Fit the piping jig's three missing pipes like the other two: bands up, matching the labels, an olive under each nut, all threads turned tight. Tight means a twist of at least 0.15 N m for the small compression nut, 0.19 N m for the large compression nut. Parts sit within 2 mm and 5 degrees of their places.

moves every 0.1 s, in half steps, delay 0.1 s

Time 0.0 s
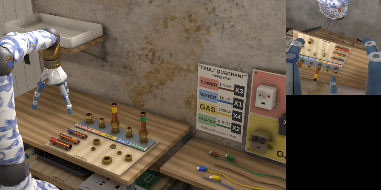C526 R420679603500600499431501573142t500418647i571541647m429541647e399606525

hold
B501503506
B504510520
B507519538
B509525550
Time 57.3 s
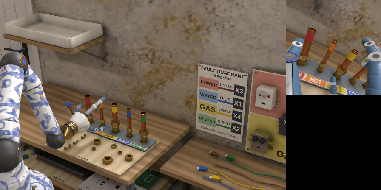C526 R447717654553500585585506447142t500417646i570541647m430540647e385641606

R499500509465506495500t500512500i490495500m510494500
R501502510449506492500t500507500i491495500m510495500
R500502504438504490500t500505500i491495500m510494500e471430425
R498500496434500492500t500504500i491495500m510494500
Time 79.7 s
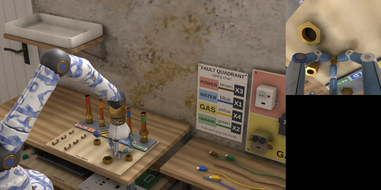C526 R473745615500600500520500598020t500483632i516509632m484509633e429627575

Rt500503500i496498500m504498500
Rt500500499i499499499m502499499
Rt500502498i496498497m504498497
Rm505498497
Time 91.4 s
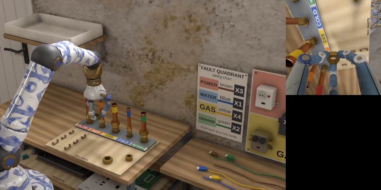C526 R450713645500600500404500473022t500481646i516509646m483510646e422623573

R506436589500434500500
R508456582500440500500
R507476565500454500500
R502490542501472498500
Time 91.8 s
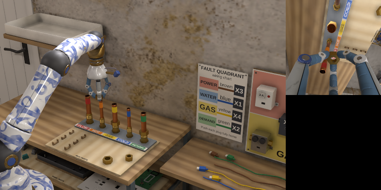C526 R452700662500600500425500434022t500481646i516509646m483510646e426632584

R501498517501488498500
hold
R500500500
hold
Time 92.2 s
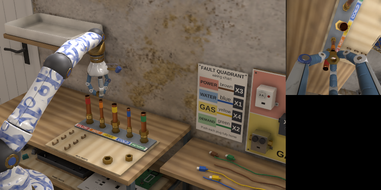C526 R452699666500600500431500427022t500481646i516509646m483510646e427637589

R500504500t500518491i477487486m523488486
R500510500t500520490i475485484m525487484
R500518500i475485483
R500526500m525486484
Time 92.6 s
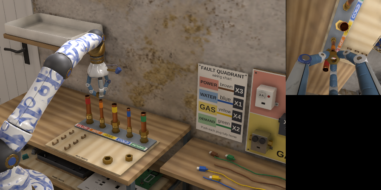C526 R452701666500600500431500427022t500482646i516509646m484510646e427637589

R501528498
R502526501
R500526500
R500528500
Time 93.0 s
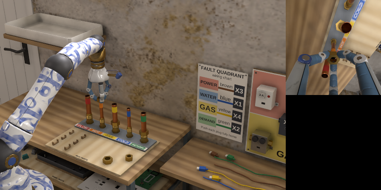C526 R452707666500600500431500427021t500482646i516509646m484510646e428637589

R500536500
R500548500
R500558500
R500562500
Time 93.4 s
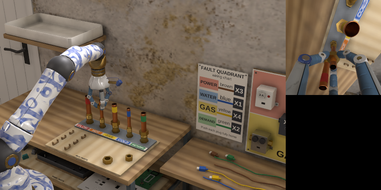C526 R452716666500600500431500427021t500482646i516509646m484510646e429639589

R500558500
R500544500
R499528497
R501516498
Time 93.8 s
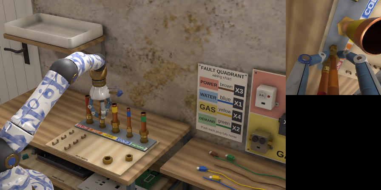C526 R452728666500600500431500427021t500482646i516509646m484510646e431642591

R500508500500510500500
R500506500500528500500
R498504499500554500500
R498504499500584500500i474487483
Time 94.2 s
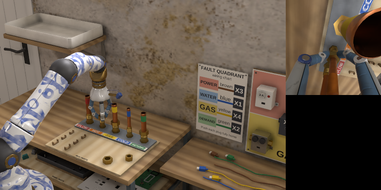C526 R452729666500600500421500438021t500482646i516509646m484510645e431642591

R498506499500602500500
R498504499500608500500
R498504499499612502500
R497504501499612502500
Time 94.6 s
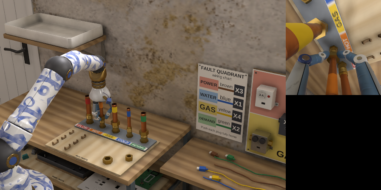C526 R452729666501600500400501509021t500482646i516509646m484510646e426641593

R497504501500612500500
R497504501500610500500
R499504502500612500500
R499504502502612501500
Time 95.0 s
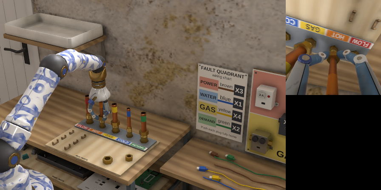C526 R452729666501600499440501580021t500482646i516509646m484510646e422640595

R499504502502612501500
R499504502499610502500
R499502502499610502500
R499502502500612500500
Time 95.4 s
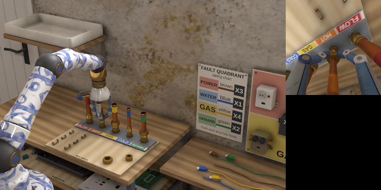C526 R452729666500600499519501598021t500482646i516509646m484510646e417640598

R499502502500612500500
R499502502502612501500
R499502502503610499500
R499502502500610500500
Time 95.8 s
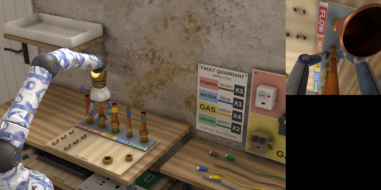C526 R452729666499600499586501552021t500482646i516509646m484510646e413641600

R499502502500612500500e473506516
R499500502500610500500
R499500502500610500500
R499500502500612500500
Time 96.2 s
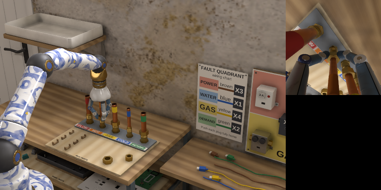C526 R452729666499600499596501472021t500482646i516509646m484510646e408641603

R500500500501610498500
R500500500501608498500
R500500500500592500500t500510495i486493493m513492493
R500500500500566500500t500501500i499500500m500500501
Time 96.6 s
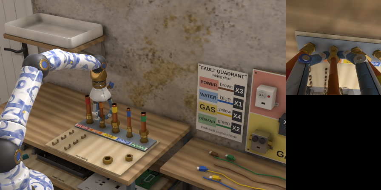C526 R452729666499600500545500411021t500482646i516509646m484510646e404643605

R500500500500540500500t500499500i501500500m499500500
R500500500500518500500t500498500i501501500m499500500
Rt500498499i501501499m499500499
Rt500498499i501501499m498501499
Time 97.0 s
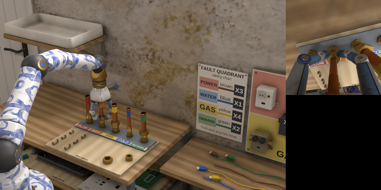C526 R452729666499600500520500402026t500479646i518510646m482511646e402643606

Rt500494500i506504500m494503500
R500500500500494500500t500494501m493503501
R500500500500476500500m496502501
R500498500500452500500
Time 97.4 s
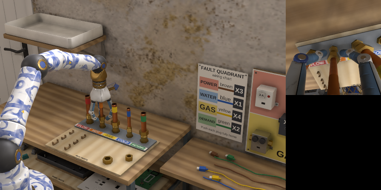C526 R452729666499600500525500403038t500474646i523513646m476514646e403643606

R500498500500422500500t500499500
R500500500500398500500
R500500500500388500500
R500498500500386500500
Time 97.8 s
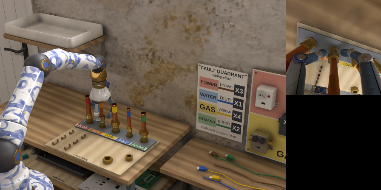C526 R452729666499600499577500436040t500472646i524514646m476514647e405642605

R500498500500384500500
R499500502500386500500
R500500500500386500500
R500500500500384500500
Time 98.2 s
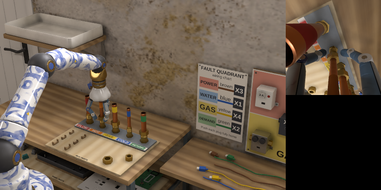C526 R452729666500600499598501518040t500472646i524514646m476514647e410641602

R498500499500386500500
R498500499500386500500
R498500499498384499500
R501500498498384499500
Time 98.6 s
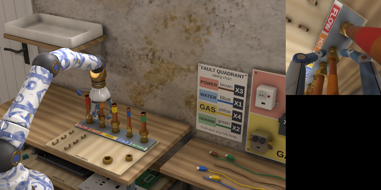C526 R452729666500600499549501587040t500472646i524514646m476514647e414640599

R501498498499386502500
R501498498499386502500t500504500i497498500m503498500
R498500499500386500500t500505500i496498500m504497500
R498500499500386500500i496498500m504497500
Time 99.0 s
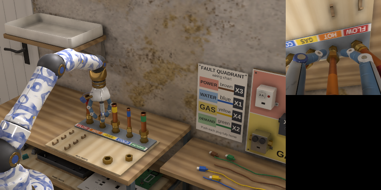C526 R452729666500600499465501594037t500474646i523514646m477514647e419640597

R501500498500388500500t500505500i496497500m504497500
R501500498500396500500t500500501i496497500m504497500
R500500500500420500500t500499500i496497500m501500500
R500500500500450500500t500499500i496498500
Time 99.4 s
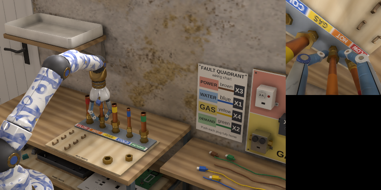C526 R452729666500600500408500540028t500477647i518510646m481510647e424640594

R500500500500476500500i496498500
R501500498500500500500t500506498i494497497m507496497
R500500500500524500500t500514494i485491491m517490491
R500500500501548498500t500520491i478487485m524486486
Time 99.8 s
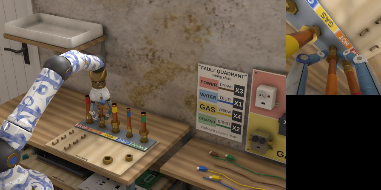C526 R452729666500600500404500529024t500479646i516509646m482510646e425640594

R500498500500580500500t500514494i482490490m518489490
R500498500500604500500t500515493i480489488m519488489
R500498500500612500500t500517491i478488486m522486486
R500498500500616500500t500519490i476487483m524485484
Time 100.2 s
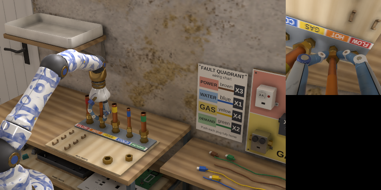C526 R452729666500600499440501580022t500480646i515509646m484510646e422640595

R500498500500616500500
R500498500500616500500
R500496500500616500500e473502514
R500496500500616500500
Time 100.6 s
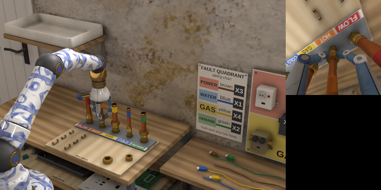C526 R452729666500600499524501597022t500481646i515509645m484510646e417640598

R500496500500614500500
R500496500503616499500
R498496499501616498500
R498496499500616500500
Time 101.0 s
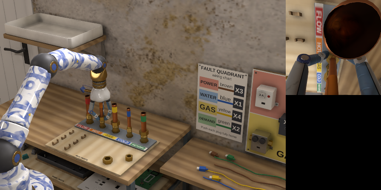C526 R452729666500600499590501544022t500481646i515509645m484510646e412641601

R500496500502616501500
R498496499502616501500
R498496499500616500500
R497496501500616500500
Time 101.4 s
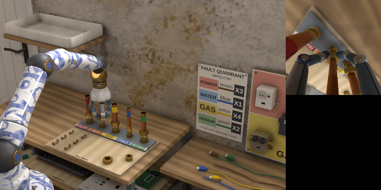C526 R452730666499600499591501459022t500481645i515509645m484511646e408642603

R497496501501614498500
R497496501501604498500t500512495i483491491m516489491
R497496501500578500500t500503499i496498498m504497498
R499496502500550500500t500499500i501500500m499500500
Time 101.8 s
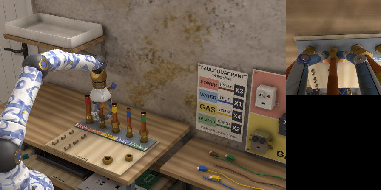C526 R452730666499600500533500406022t500481646i516510646m484511646e403643605

R499496502500524500500t500498500i501500500m499500500
Rt500498500i501500500m498500500
Rt500497500i500501499
R500500500500500500500t500495500i505503499m495502500
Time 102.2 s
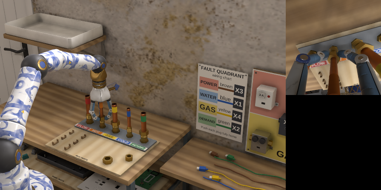C526 R452729666499600500518500402028t500478646i518511647m482513646e402643606

Rt500495500i506504499m494502500
R501500498500496500500i506503500
R501500498500480500500t500498501i503501501
R500500500500458500500m499500500
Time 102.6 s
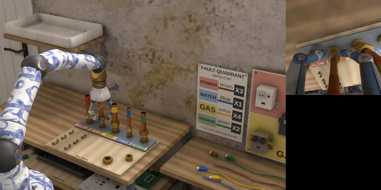C526 R452729666499600500521500402039t500473646i524514646m476514646e402643606

R500500500500426500500
R500498500500400500500
R500498500500388500500
R500500500500384500500
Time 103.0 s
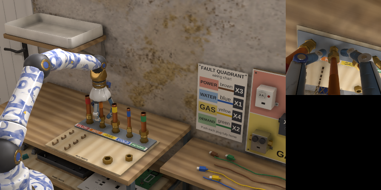C526 R452729666499600500573500432040t500472647i525514647m476514646e405642605

R500500500500384500500
R500500500500384500500
R498500499500384500500
R500500500500384500500
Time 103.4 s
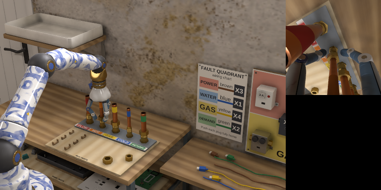C526 R452729666499600499599501513040t500472647i525514647m476514646e410641602

R500500500500384500500
R500500500498382499500
R498500499498384499500e513498494
R498498499499384502500
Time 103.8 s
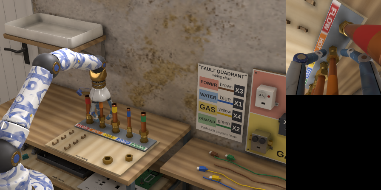C526 R452729666500600499553501585040t500472647i525514647m476514646e414640600

R499500497499384502500
R501500498500384500500t500503500i497499500m502499500
R500500500500384500500t500506500i495498500m504498500
R501500498500384500500i495497500
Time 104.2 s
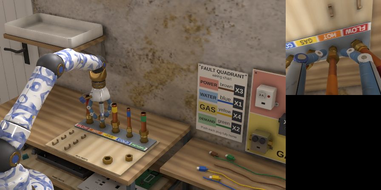C526 R452729666500600499468501595038t500474647i523514647m477514646e418640597

R501500498500384500500t500506500i496497500m504497500
R499500497500392500500t500501500i496497500m504497500
R498500499500416500500i495497500m504497500
R500500500500442500500i495497500m502499500
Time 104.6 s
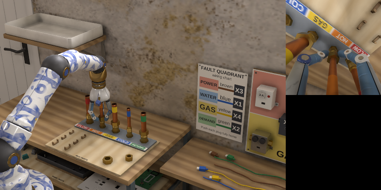C526 R452729666500600500409500541028t500478647i518510647m481511647e423640595

R500500500500470500500i495497500m499501500
R500500500500494500500t500509497i490494495m510495496
R500500500500520500500t500517492i481489488m520489489
R502500501500544500500t500518492i481489487m520488489
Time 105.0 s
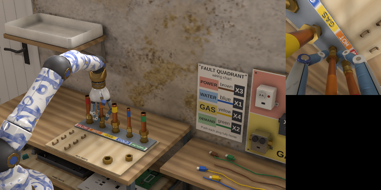C526 R452729666500600500403500525023t500479647i515509647m483510646e425640594

R500498500500574500500t500516493m517489490
R500498500500600500500t500515493
R499498502500612500500t500517492i479488487m519487488
R500498500500616500500t500519491i477487485m522486486
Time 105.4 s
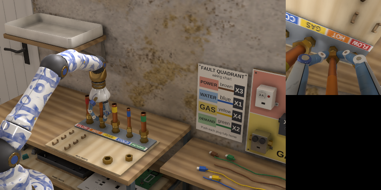C526 R452730666500600499435501576022t500480646i515509646m484510646e422640596

R500498500500616500500t500521489i475485482m524485484
R500498500500618500500
R500496500500616500500
R500496500500616500500
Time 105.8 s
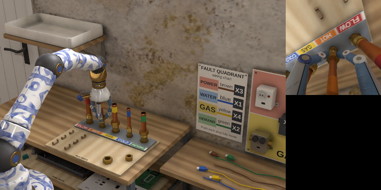C526 R452730666500600499518501598022t500481646i515509646m484510646e417640598

R500496500500618500500
R500496500500618500500
R500496500501616498500
R500496500501616498500
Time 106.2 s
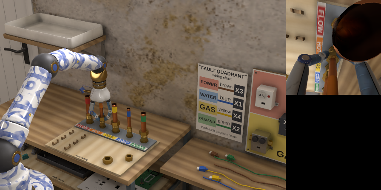C526 R452730666499600498588502548022t500481646i515509646m484510646e413641601

R498496499502616501500
R498496499502616501500
R498496499500618500500
R498496499500616500500
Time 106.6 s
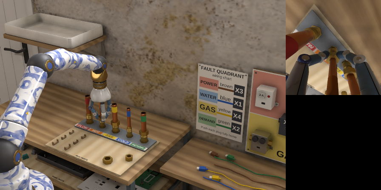C526 R452730666499600499593501463022t500481646i515509646m484511646e409641603

R498496499501614498500
R497496501501610498500t500515493i480489488m518487489
R497496501500586500500t500505498i493496497m507495497
R497494501500558500500t500499500i501500500m499500500
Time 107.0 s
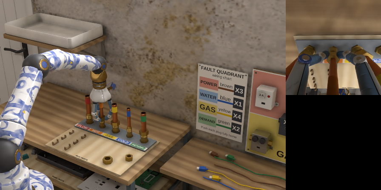C526 R452730666499600500535500406022t500481646i515510647m484511646e404643605

R499496502500530500500t500499500m499500500
Rt500498499i501500499m498500499
Rt500497500i500500499m498500500
Rt500494500i505503499m495502500
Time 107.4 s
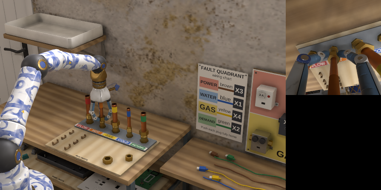C526 R452729666499600500517500401027t500479646i518511647m482512646e402643606

Rt500494500i507504499m494502500
R501500498500486500500t500496500
R501500498500466500500t500498500i503502500
R500500500500438500500m499500500e505498496
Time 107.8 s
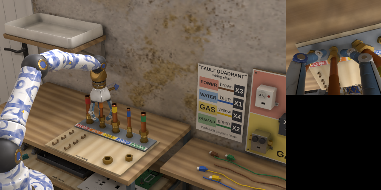C526 R452729666499600500524500403040t500473646i524514646m476514646e403643606

R500498500500412500500
R500498500500396500500
R500498500500392500500
R500500500500390500500
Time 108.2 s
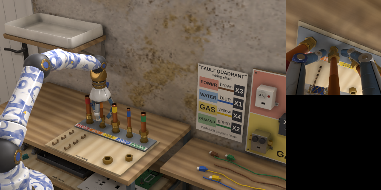C526 R452729666499600500580500440041t500473646i525515646m476514646e405642605

R500500500500390500500
R500500500500390500500
R500500500500390500500i500499500
R500500500500390500500
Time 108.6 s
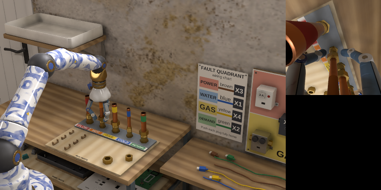C526 R452729666499600499598501519041t500473646i525515646m476514646e410641602

R498500499500390500500
R498500499498390499500
R500500500498390499500
R501500498500390500500
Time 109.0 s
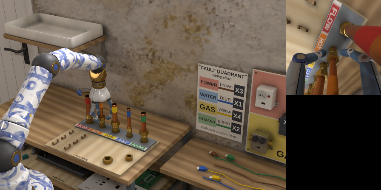C526 R452730666500600499552501586040t500472646i525514646m476514646e414640600

R501500498499390502500
R498498499499390502500
R498500499500390500500
R501500498500390500500
